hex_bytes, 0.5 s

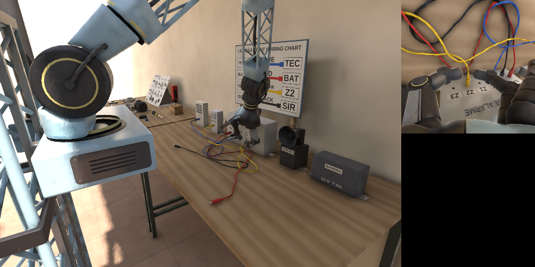R 170 383 938, -10 95 31, -50 -32 81, 19, tips 0 -23 158, 30 124 157, 0 20 160, -30 125 156. Camera 451, -2 34 94, 100 5 0

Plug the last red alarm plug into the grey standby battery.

9F06A76EB95265AD82DF4800800800800800800800800800800800800
